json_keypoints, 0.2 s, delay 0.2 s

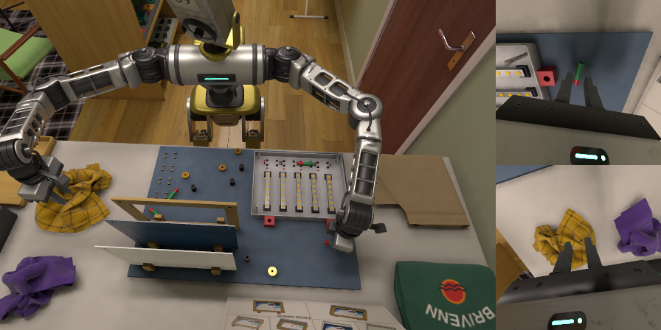R 459 -421 991, 0 1 -100, 100 -6 0, 24. L 551 360 853, 0 0 -100, 96 -29 0, 23. Base. Camera 807 95 1726, -52 0 -86, 0 100 0
{"right": {"points": [459.2, -421.3, 1111.3, 436.9, -419.3, 991.4, 481.2, -422.1, 991.3]}, "left": {"points": [550.8, 359.6, 973.3, 570.9, 353.7, 853.3, 530.2, 366.2, 853.4]}, "base": [0.0, 0.0, 0.000]}

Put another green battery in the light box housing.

{"right": {"points": [459.4, -421.2, 1111.2, 437.0, -419.2, 991.3, 481.4, -421.9, 991.2]}, "left": {"points": [549.7, 360.8, 947.2, 570.5, 354.4, 827.3, 529.8, 366.9, 827.1]}, "base": [-0.1, 0.0, 0.000]}
